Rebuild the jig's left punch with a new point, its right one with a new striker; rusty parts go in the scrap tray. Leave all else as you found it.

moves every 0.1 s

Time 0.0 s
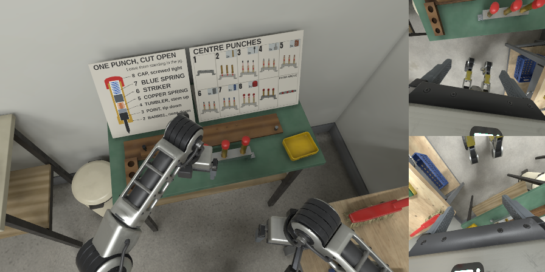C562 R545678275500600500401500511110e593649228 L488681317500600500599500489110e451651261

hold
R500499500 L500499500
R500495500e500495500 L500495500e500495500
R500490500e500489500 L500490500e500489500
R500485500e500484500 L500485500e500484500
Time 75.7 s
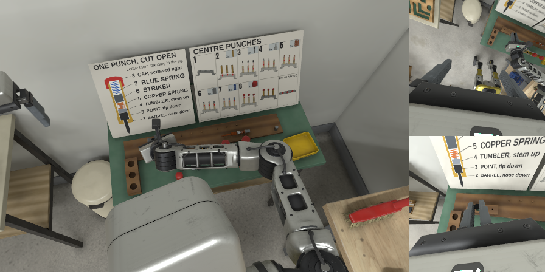C562 R456721363466571562588500548012e544677326 L407624317501600500595499532110e411600252

R545478491499498499500
R545477491499498499500
R545477491499498499500
R545477491499498499500
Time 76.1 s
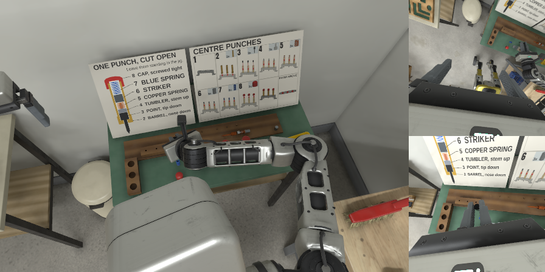C562 R475711359465572560586500551012e564672327 L407624317501600500595499532110e411600252

R545477491499498499500
R545478492499498500500
R541481492499498500500
R535487493
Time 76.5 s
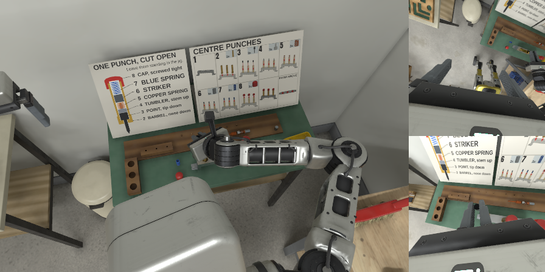C562 R492703356463572558585500553012e584666323 L407624317501600500595499532110e411600252

R521498496499499499500
R508507499
R501508500
hold
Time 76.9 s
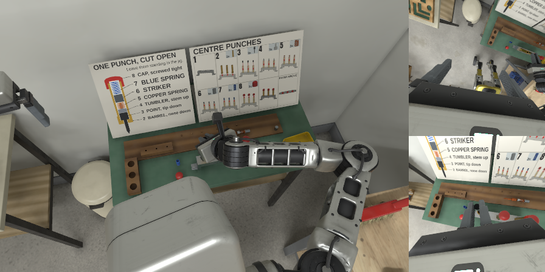C562 R497704355463573557584500554012e590665320 L407624317501600500595499532110e411600252

hold
hold
R500504500
R500509500
R500515499499500500500
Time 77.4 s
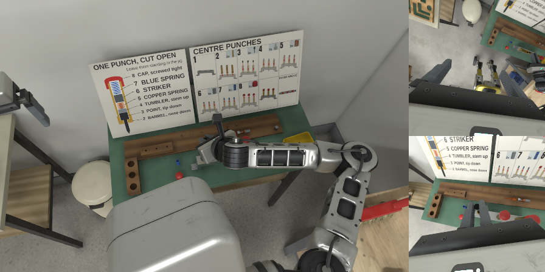C562 R497706355463573557584500554012e589666320 L407624317501600500595500532110e411600252

R500518499497500499500
R501520499496500497500
R501519499495500497500
R500514499
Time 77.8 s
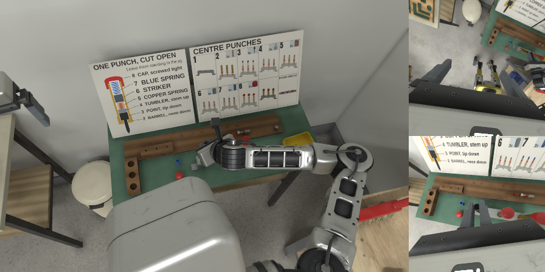C562 R498714355466577553584500554012e588669320 L407624317501600500595500532110e411600252

R500508500498500499500
R500504500497500498500
R500502501496500497500
R500502500500500500500
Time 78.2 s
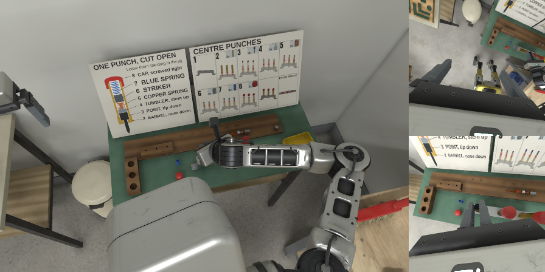C562 R497716355468581550584500554012e587669321 L407624317501600500595500532110e411600252

R500500500506500504500
R501500499510500506500
R500501499510500506500
hold
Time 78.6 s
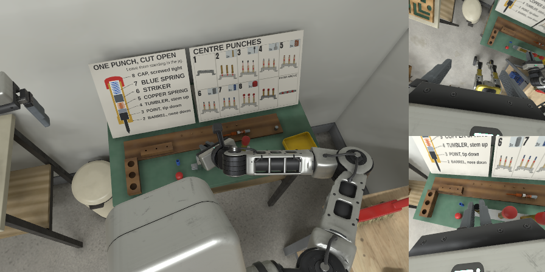C562 R497717354462572559584500554012e590672318 L407624317501600500595500532110e411600252

R500500500
hold
hold
R500501500
R500502501500500500511
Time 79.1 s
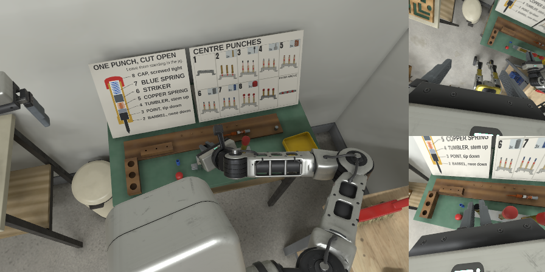C562 R497717355462571559584500554012e590672318 L407624317501600500595500532110e411600252

hold
hold
hold
hold
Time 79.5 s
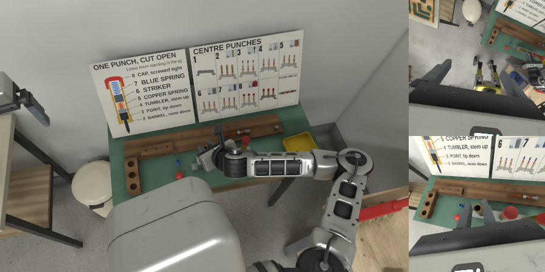C562 R497717355462571559584500554023e590672318 L407624317501600500595500532110e411600252

hold
hold
R502491496e503494500
R504483493500501500503e505490500
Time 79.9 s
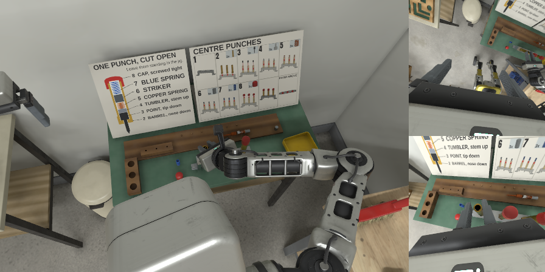C562 R498717355462571559584500554023e591671318 L407624317501600500595500532110e411600252

R507479495498504501500e504488500
R509480499496508502500
R510482505494512503500
R510485510493516503500
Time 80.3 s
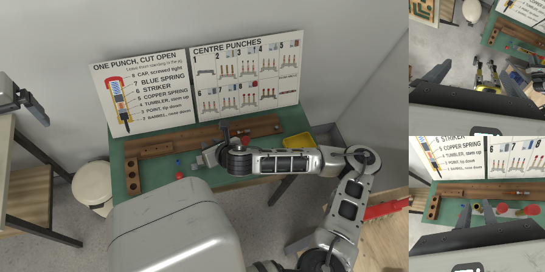C562 R501708353465573559588504547026e592667318 L407624317501600500595500532110e411600252

R509487512492517503500
R509488512491517503500
R509487512492517503500
R510487512492517503500
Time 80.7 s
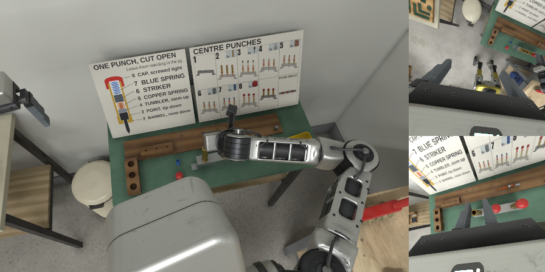C562 R505702359478579557597513519026e589664320 L407624317501600500595500532110e411600252

R510489512492517504500
R511492513492517504500
R512496515492517503500
R513498517492517503500
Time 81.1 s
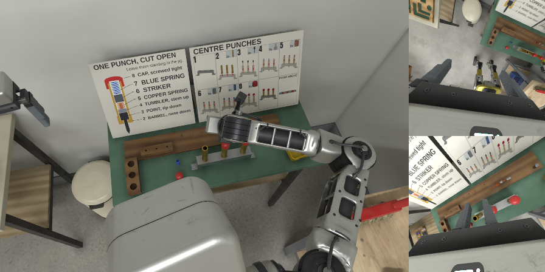C562 R510698365488585551598519492026e587663322 L407624317501600500595500532110e411600252

R513500517492516504500
R513501517492517504500
R513502517492517503500
R513501518492517503500
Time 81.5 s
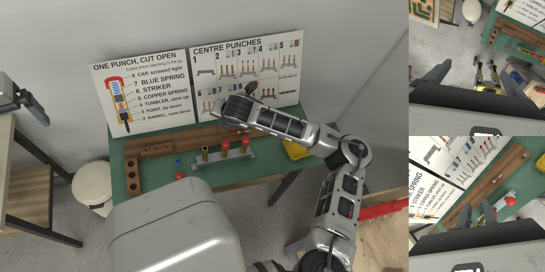C562 R515698371494590544592521468026e584662323 L407624317501600500595500532110e411600252

R513500517492517504500
R513501517492517504500
R512503516492516503500
R511506515492516503500
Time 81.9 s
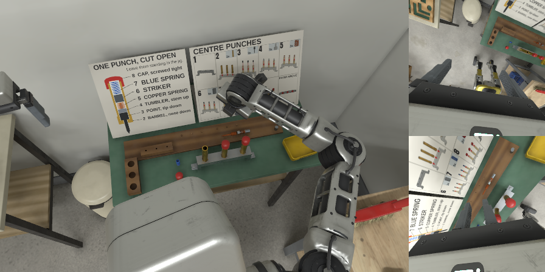C562 R521699380499595531578520441026e581662324 L407624317501600500595500532110e411600252

R509517512492517503500
R507529508492517503500
R504540505492517504500
R502547502492517504500e493514500
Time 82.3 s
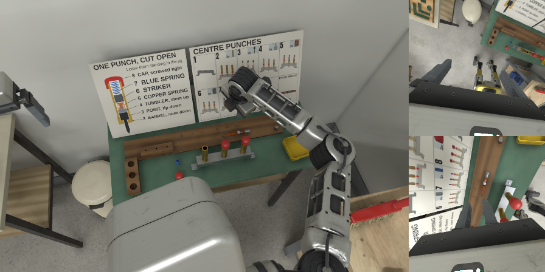C562 R524710384501598519560515421026e577666325 L407624317501600500595500532110e411600252

R502551501492517503500e491518499
R502550501492516503500e487520500
R502551501492516504500e486519500
R502549501493516504500e485520499
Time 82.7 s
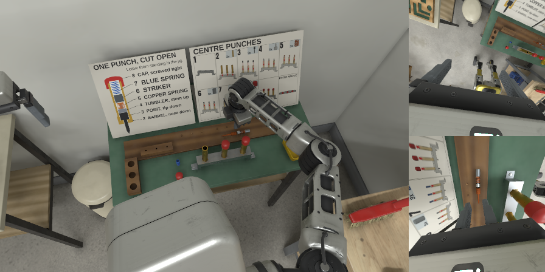C562 R525732384499600506538506408026e571674325 L407624317501600500595500532110e411600252

R501540501494513503500e484517499
R500528501495510502500
R500514500
hold
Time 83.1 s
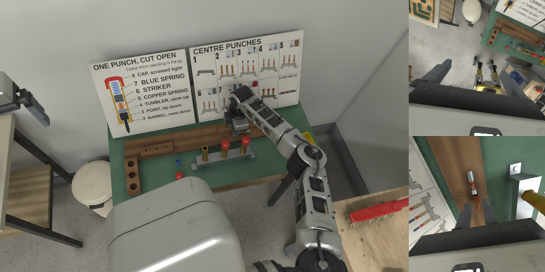C562 R525746384496600499523500403026e566680325 L407624317501600500595500532110e411600252

hold
hold
R500506501
R499512501500499500500
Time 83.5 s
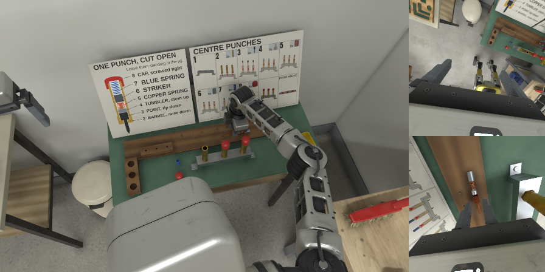C562 R525746384496600499523500403026e565680325 L407624317501600500595500532110e411600252

R499515501
R500514500
R500511500
R499507500
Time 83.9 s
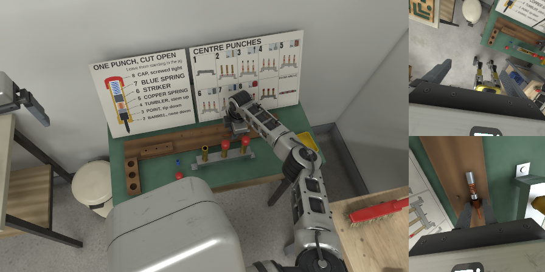C562 R525752384497600499524500403026e563682324 L407624317501600500595500532110e411600252

R500503500
R500501500
R500501500500500500482
hold
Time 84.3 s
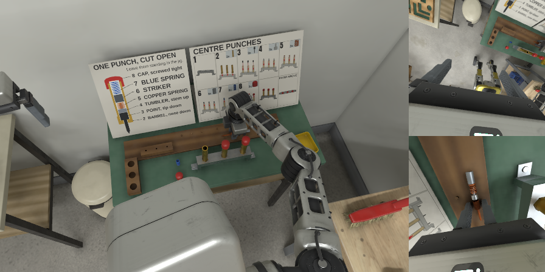C562 R525753384497600499524500403013e562682324 L407624317501600500595500532110e411600252

hold
hold
R500501500500500500496
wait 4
R500495500
R501488500
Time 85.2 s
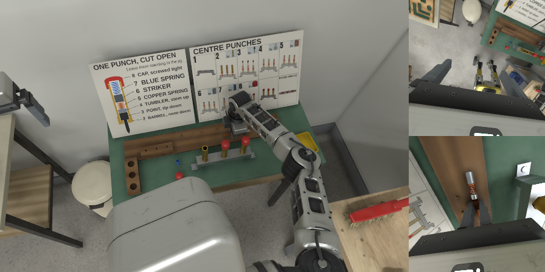C562 R525752384497600499524500403012e563682324 L407624317501600500595500532110e411600252

R504475500500499500500
R509465499
R517461498500498500500
R526466497500497500500
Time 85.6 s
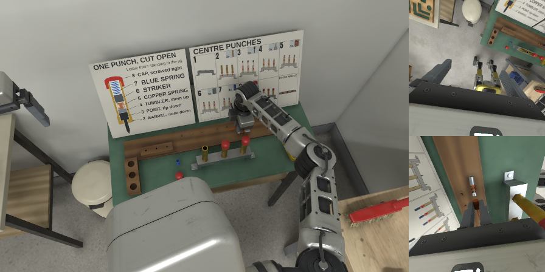C562 R530737384497600500527501404012e570677324 L407624317501600500595499532110e411600252

R536478495
R545490494499498500500e535491489
R550497493
R552499493500499500500
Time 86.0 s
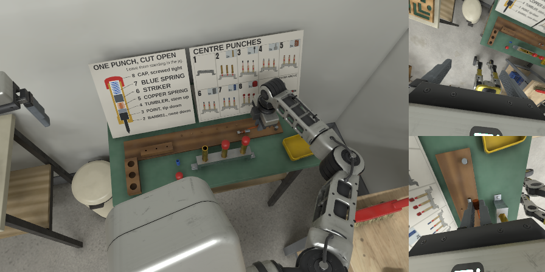C562 R550733382497600499529500404012e585674320 L407624317501600500595499532110e411600252

R552501493500498500500
R552503493
R550508493500499500500
R548513494500498500500
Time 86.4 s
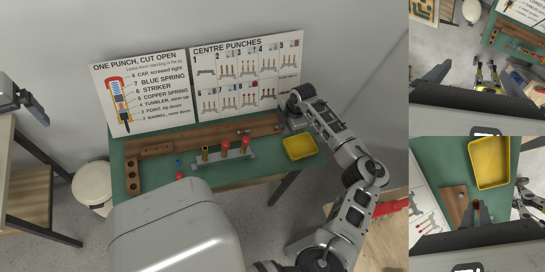C562 R572735379497600499531500405012e598673313 L407624317501600500595499532110e411600252

R547519494
R544523494500498499500
R535521496
R524515497
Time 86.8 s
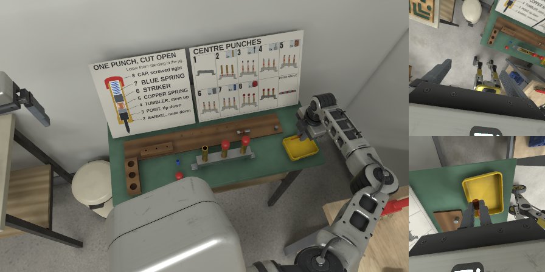C562 R589744377497600499534500406012e603674308 L407624317501600500595499532110e411600252

R513507499
hold
R500500500
hold
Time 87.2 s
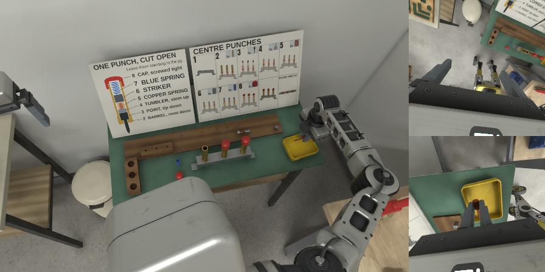C562 R591745377497600499534500406012e603674308 L407624317501600500595500532110e411600252

R500502500
R499510499
R498518499500500501500
R498518500
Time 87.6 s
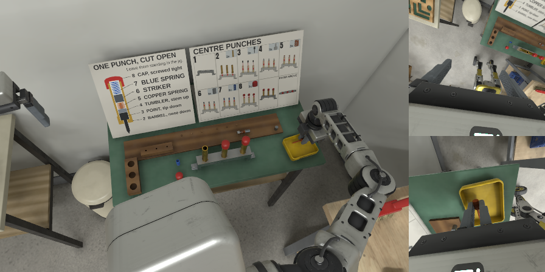C562 R590750377497600499534500406012e602676308 L407624317501600500595500532110e411600252

R499514500500501500500
R500510500
R501507500
hold
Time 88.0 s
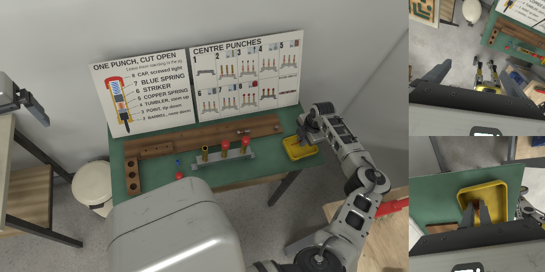C562 R590754377497600499533500406012e601678309 L407624317501600500595500532110e411600252

R500501500500500500510
R500500500500500500508
hold
hold
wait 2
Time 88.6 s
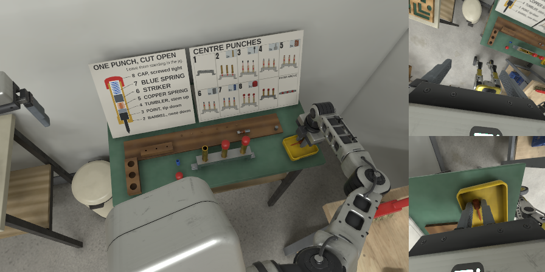C562 R590754377497600499533500406020e601678309 L407624317501600500595500532110e411600252

R500493500
R498486500
R492480502e504489501
R482480504500501500504
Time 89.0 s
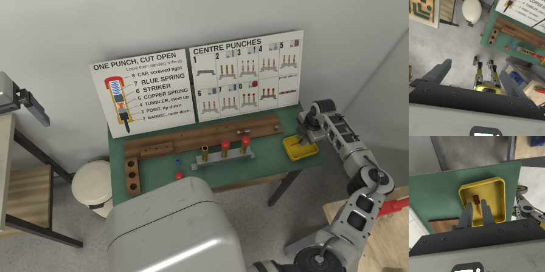C562 R589749377497600499533500406020e602676309 L407624317501600500595500532110e411600252

R468486507500502500500
R454495509500503500500
R449499510500503500500
R448499510500503500500
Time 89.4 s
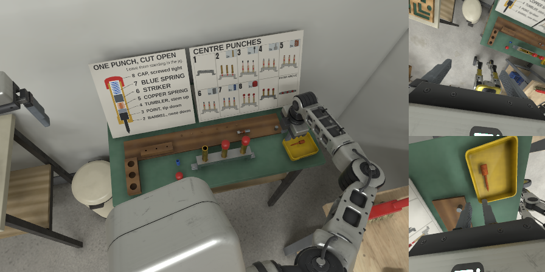C562 R571745380497600499529500404024e596676313 L407624317501600500595500532110e411600252

R448499510500503500500
R448499510500503500500
R448499511500503500500
R450499510500503500500
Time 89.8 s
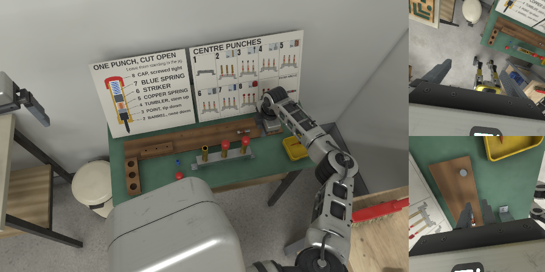C562 R549745384497600499525500403024e582679320 L407624317500600500595500532110e411600252

R459499508
R472500505500502500500
R486500503
hold
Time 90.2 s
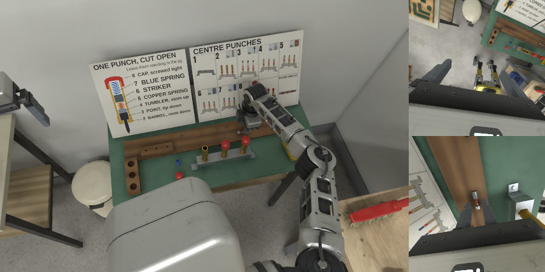C562 R536745387497600499522500402024e571679324 L407624317501600500595500532110e411600252

hold
R500500500
hold
R503503501500501500500
R506506502500502500500
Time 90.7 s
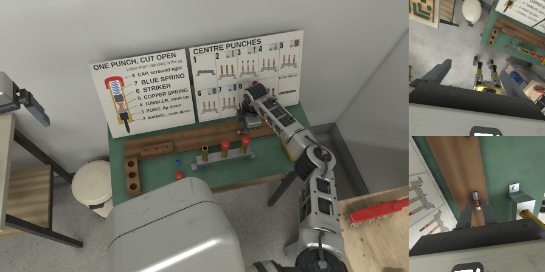C562 R537745387497600499521500402024e571679324 L407624317501600500595500532110e411600252

R509510502500503501500
R510513503500504501500
R508513502500503500500
R502511501
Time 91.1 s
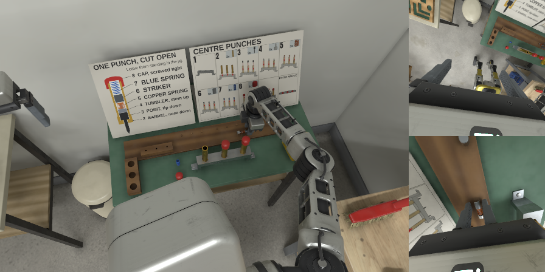C562 R540750388496600499517500401024e570681323 L407624317501600500595500532110e411600252

R500509500
R500506500
hold
hold
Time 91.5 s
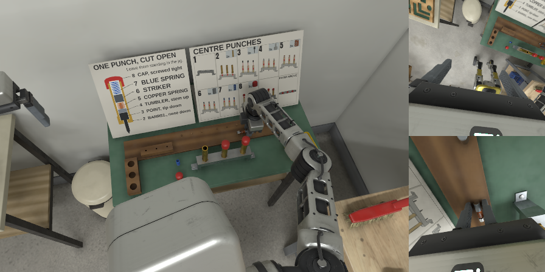C562 R540753388496600499517500401024e569682323 L407624317501600500595500532110e411600252

R500500500500500500484
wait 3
R500500500500500500496
hold
hold
R503500500
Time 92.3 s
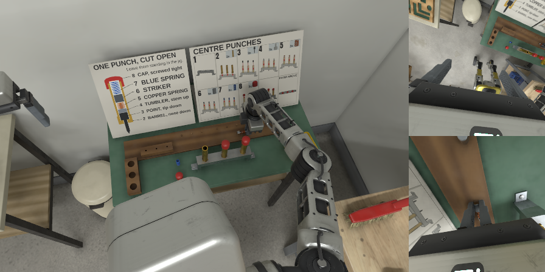C562 R540753388496600499517500401012e569682323 L407624317501600500595500532110e411600252

R506500501
R511500502e505496499
R515499502e507495500
R518499502
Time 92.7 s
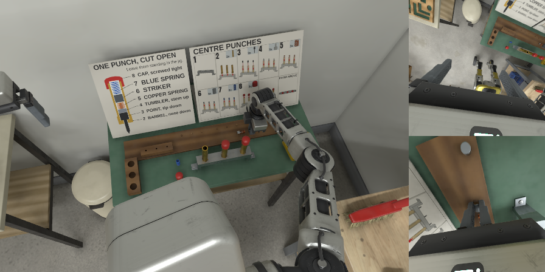C562 R544753389496600499517500401012e571681323 L407624317501600500595500532110e411600252

R517500502
R513500502
R509500501
hold
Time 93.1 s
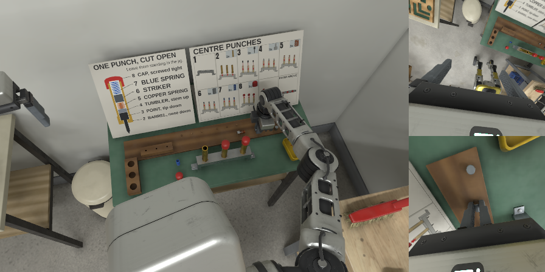C562 R550752389496600499517500401012e573681323 L407624317501600500595500532110e411600252

R501501500500500500512
hold
R500500500
hold
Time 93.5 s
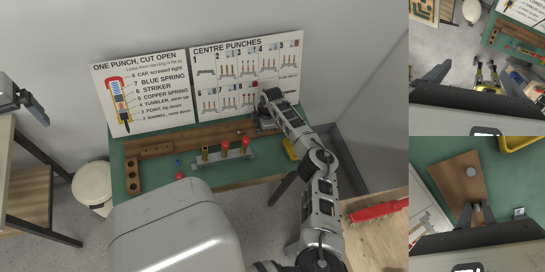C562 R550753389496600499517500401024e573681323 L407624317501600500595500532110e411600252

hold
hold
R493499499
R485498498
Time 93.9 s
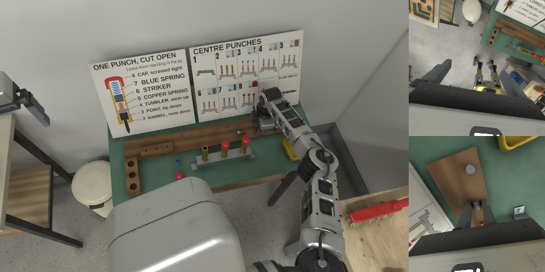C562 R548752389496600499517500401024e573681323 L407624317501600500595500532110e411600252

R478499496500501500500
R475500495
R476501495
R479502496
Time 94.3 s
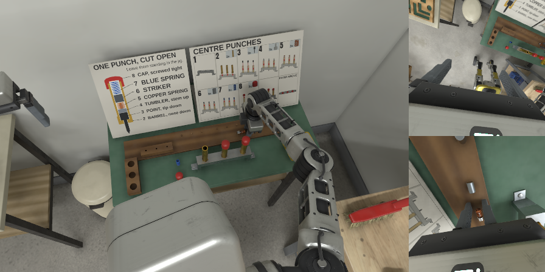C562 R538752387496600499516500401024e570682323 L407624317501600500595500532110e411600252

R488502498500501500500
R496500500
hold
R500500500500500500485
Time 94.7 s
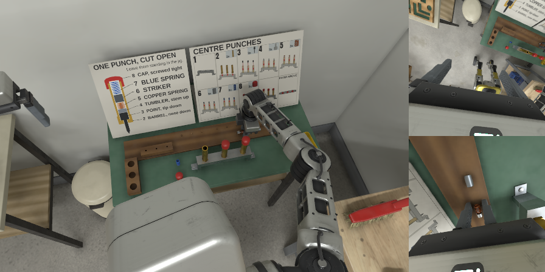C562 R536753387496600499515500401024e569682323 L407624317501600500595500532110e411600252

hold
hold
R500500500
hold
R500500500500500500496
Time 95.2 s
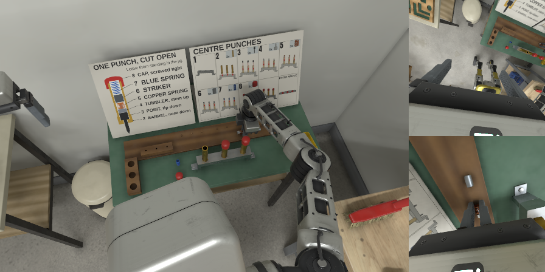C562 R536753387496600499515500401012e569682323 L407624317501600500595500532110e411600252

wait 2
R503500500
R506500501
R510500502
R513500502
